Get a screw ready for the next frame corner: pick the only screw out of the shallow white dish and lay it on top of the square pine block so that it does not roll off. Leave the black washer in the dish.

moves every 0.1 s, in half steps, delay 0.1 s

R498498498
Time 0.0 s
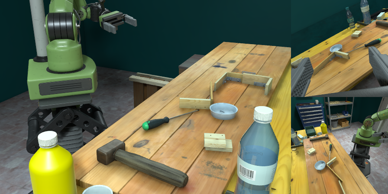C522 R475560601561513422421516441094e410507634

R506502491502498502500
R518506482505496507500e502486490
R539512463507492514500e516472481
R559520445510488521500
R574526434513486525500
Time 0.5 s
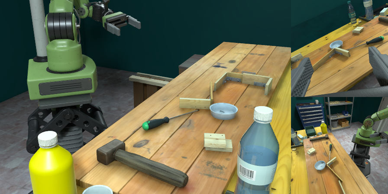C522 R483564594564522426423511437094e415502630

R579530429515484526500
R579532427513482525500
R577532429513482525500
R577532429513482523500
R579532429512482521500
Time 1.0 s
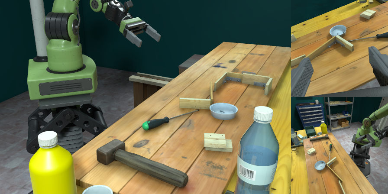C522 R504573576566545440432502427094e437493618

R579534429512482521500
R579534429512482521460
R579532429511484517460
R579532429509484514460
R579536429509484514460
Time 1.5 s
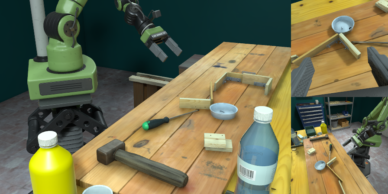C522 R525583557564562455443499418076e460491599

R577536429509484514460
R577538429510484512473
R579540431508486512500
R576544433506488510500
R576548435507488508500
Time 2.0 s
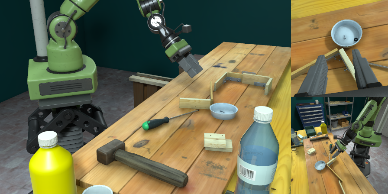C522 R545593541562571466453499412036e474497582

R571550438505490507500
R563550444503492505500
R550548458503496503500
R537544469502498502500
R525534481
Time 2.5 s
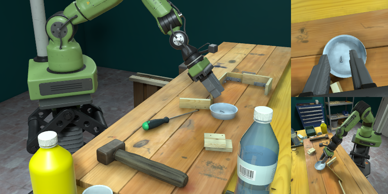C522 R562608526559576473458500409034e490516565

R514522491
R505510497
R500502498
hold
hold
R498498500
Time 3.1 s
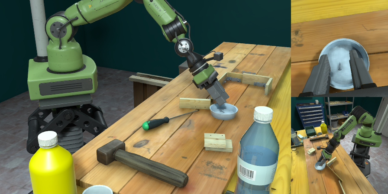C522 R564611525559576473459500409034e491519564

hold
R496496499
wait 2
R498500500500500500484
R503512503500502500500
R507524504500504498500
R507532506
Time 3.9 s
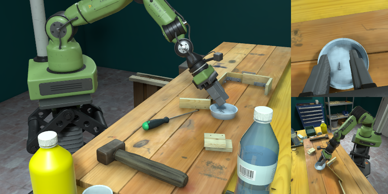C522 R565613525559576473458500409029e492522564

R503532503500502500500
R502522502500502500500
R500512500
R498504500
hold
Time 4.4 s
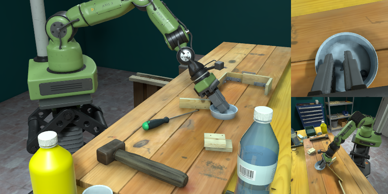C522 R566620525559576471456500410018e494527565

hold
R498498500500500500482
hold
hold
hold
hold
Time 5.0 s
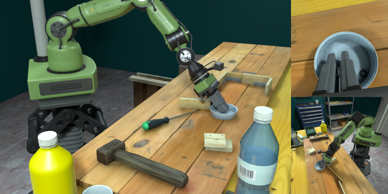C522 R566620525559576471456500410003e494527565

hold
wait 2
R498486500
R498470500
R497446493500506500500
R494430482500514500500
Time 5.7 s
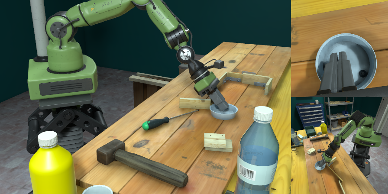C522 R566616525559576471456500410002e493522565

R489430465500522502500
R487444448502530502500
R483462429500534500500
R476478413500536500500
R474492402498534500500
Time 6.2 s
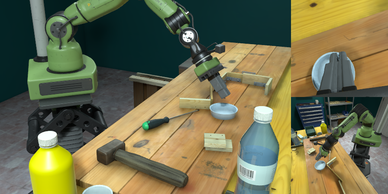C522 R563603514551576460438500422002e490517564

R473502398498532500500
R474510406498528498500
R478510415497526497500
R481508430497522497500
R485508449497518497500
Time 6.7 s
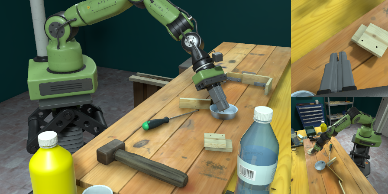C522 R557604489537575446418500443002e492523554

R489506467498512500500
R494502482498508500500
R495498493
hold
hold
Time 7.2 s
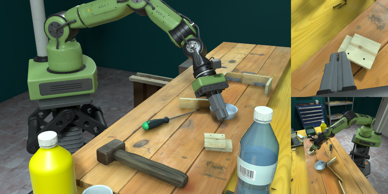C522 R554606480532574441412500452002e493528551

hold
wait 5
R494498490
R486502479
R481506465
R477510456
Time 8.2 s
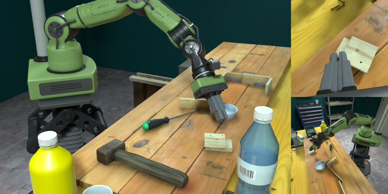C522 R552606476532574441412500452002e492528548

R478516458
R481522465
R487524477
R492522488
R495516497
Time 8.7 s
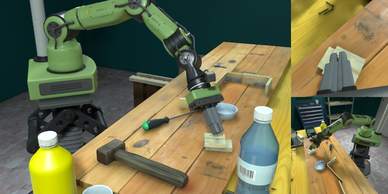C522 R549613468532574441412500452002e492533542

R496508499500500498513
hold
R498500502
hold
hold
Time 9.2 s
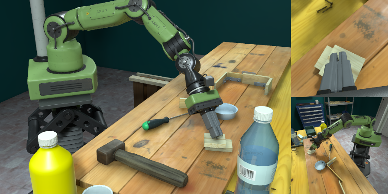C522 R548614468533574441412500452015e492534542

R498498500
hold
hold
R498484502500500500540
R497466503500500500540
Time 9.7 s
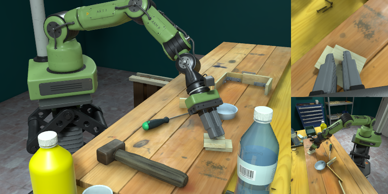C522 R548613468533574441412500452029e492533542

R494438511498500500536
R488420518496500499500
R484414527496500499500
R481422531496500499500e477432532
R484444525496500499500
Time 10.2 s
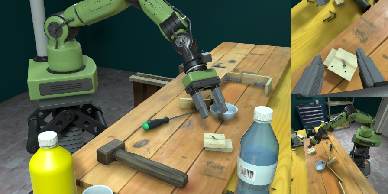C522 R545595473533572439412500452065e488517549

R488466518
R494484509
hold
hold
hold
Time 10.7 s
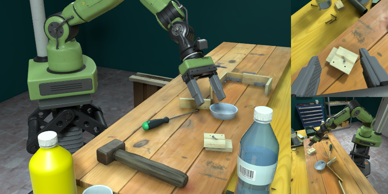C522 R544590476533571438412499452065e486513551

hold
hold
hold
hold
hold
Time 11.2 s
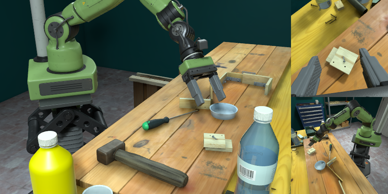C522 R544590476533571438412499452065e486513551

done
